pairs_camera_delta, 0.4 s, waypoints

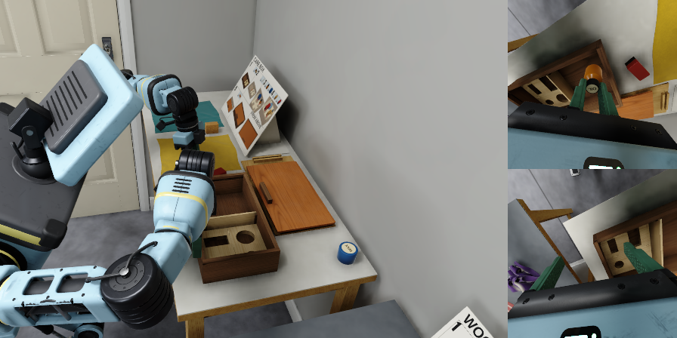R -140 163 1023, -7 81 58, -10 -58 81, 110. L -186 -20 1308, 10 85 51, 37 -51 78, 22. Base. Camera 920, 7 -81 -58

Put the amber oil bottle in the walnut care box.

R: position x=+0 y=+0 z=+0 rotation rx=+0.1 ry=+0.0 rz=+0.0 | L: position x=+92 y=+72 z=-90 rotation rx=-1.0 ry=+8.9 rz=+5.5 grip=-22
